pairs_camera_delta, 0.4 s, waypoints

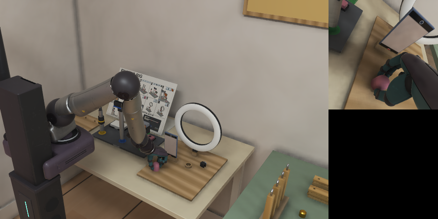R -38 266 1629, -2 88 47, 73 -31 61, 25, tips 15 24 124, 24 64 126, 6 64 126, -10 40 64, -21 39 58. Base. Camera 1781, 2 -88 -47

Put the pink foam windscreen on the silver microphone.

position x=+0 y=-5 z=-2 grip=-17 thumb thumb_x=+1 thumb_y=+12 thumb_z=-3 index index_x=-1 index_y=-7 index_z=-2 middle middle_x=+0 middle_y=-7 middle_z=-3 ring ring_x=+0 ring_y=+0 ring_z=-4 little little_x=+1 little_y=+1 little_z=-3 | base forward=+0 left=+0 turn_left=+0.0
